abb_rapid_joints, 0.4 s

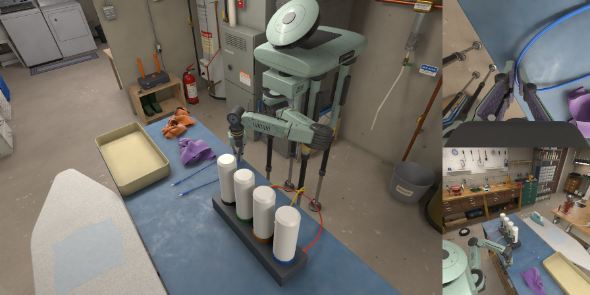R joints -79 98 70 139 -109 -96 -125, 525 40 31, 2 0 -100, 89 -46 2, 5. Torso joints 603. Base. Camera 1132 824 922, -42 -65 -64, -79 61 -9
MoveAbsJ [-78.6,97.8,70.2,138.9,-109.2,-96.3,-125.1], vmax, fine, tool0;
g_MoveTo 5.5;
Set_torso [602.6];
Set_base [0.0,0.0,0.0];

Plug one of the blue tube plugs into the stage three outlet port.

MoveAbsJ [-79.4,97.0,71.4,139.8,-108.6,-96.4,-124.8], vmax, fine, tool0;
g_MoveTo 0.0;
Set_base [0.0,0.2,0.0];
